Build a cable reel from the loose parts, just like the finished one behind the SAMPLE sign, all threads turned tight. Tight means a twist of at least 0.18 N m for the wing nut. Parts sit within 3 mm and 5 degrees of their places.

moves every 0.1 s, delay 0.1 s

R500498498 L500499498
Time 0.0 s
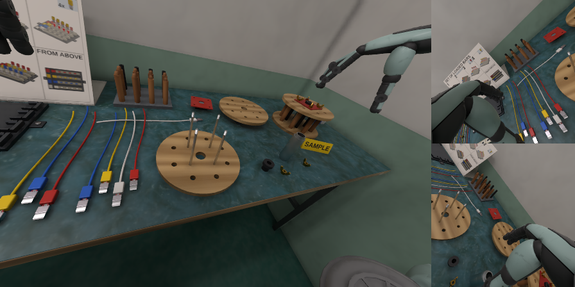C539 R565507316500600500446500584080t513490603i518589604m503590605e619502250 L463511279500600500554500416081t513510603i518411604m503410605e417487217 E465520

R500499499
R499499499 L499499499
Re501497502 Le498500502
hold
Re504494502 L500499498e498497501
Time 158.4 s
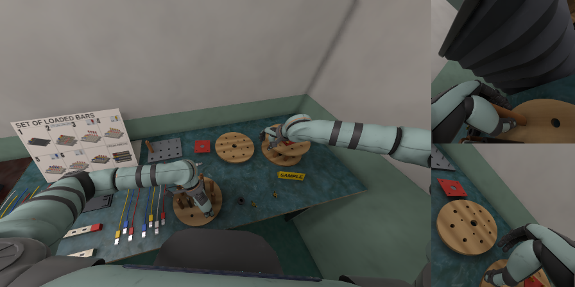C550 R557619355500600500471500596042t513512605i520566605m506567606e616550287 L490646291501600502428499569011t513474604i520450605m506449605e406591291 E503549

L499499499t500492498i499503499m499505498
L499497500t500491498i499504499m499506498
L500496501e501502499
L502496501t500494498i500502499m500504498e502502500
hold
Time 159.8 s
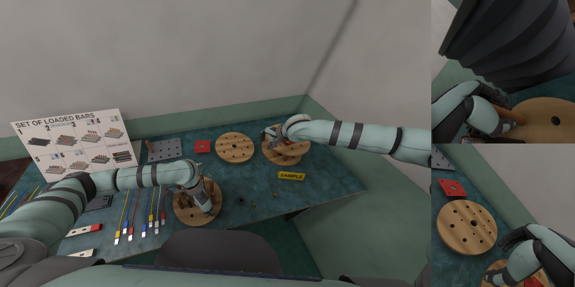C550 R557619355500600500471500596042t513512605i520566605m506567606e617550287 L490647292501600502428499569011t513474604i520451605m505449605e406592290 E503549

L499503499
L500502499
hold
hold
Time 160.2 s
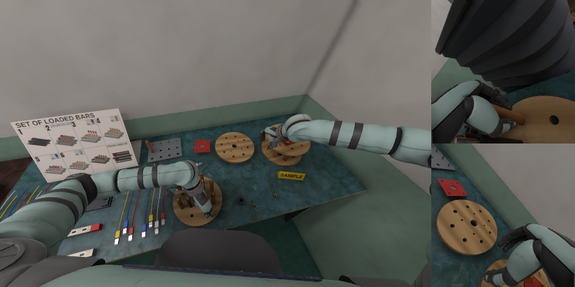C550 R557619355500600500471500596042t513512605i520566605m506567606e616550287 L490648292501600502428499569011t513474604i520451605m505449605e406593290 E503549

L499499499t499495499i500501500m500503499
Lt500498500m500501500
Lt500501500i500499500m500499500
L500500499t500501500
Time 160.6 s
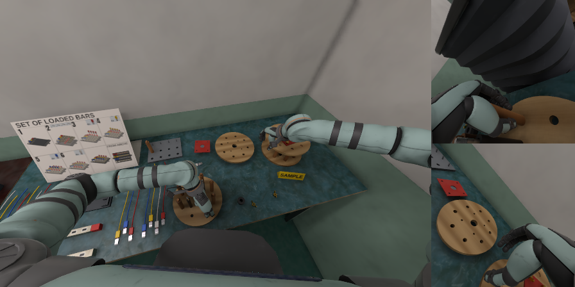C550 R557619355500600500471500596042t513512605i520566605m506567606e616550287 L490648292501600502428499569012t513475605i520451605m505449605e406593290 E503549

Lt500502500i500497500m500498500
Lt500502500i500497500m500497500
Lt500505500i500493500m500494500
Lt500504500i500493500
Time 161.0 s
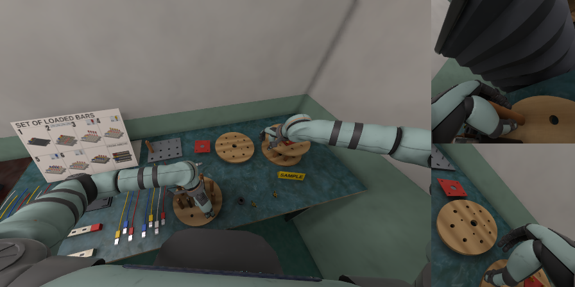C550 R557619355500600500471500596042t513512605i520566605m506567606e616550287 L490649292501600502428499569017t513477605i520448605m505446605e407593289 E503549

Lm500496500
hold
Lm500499500
L499498499
hold
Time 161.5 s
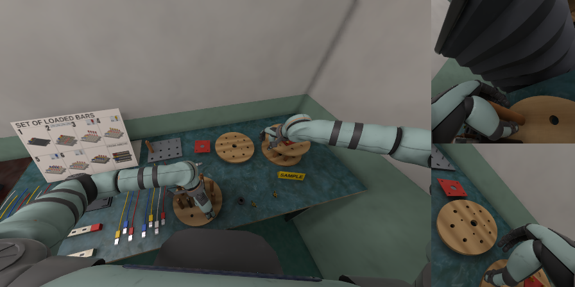C550 R557619355500600500471500596042t513512605i520566605m506567606e616550287 L490649292501600502428499569026t512480605i520441605m505441605e407593289 E503549

L500497499
L500495499
L499489499
L499481499
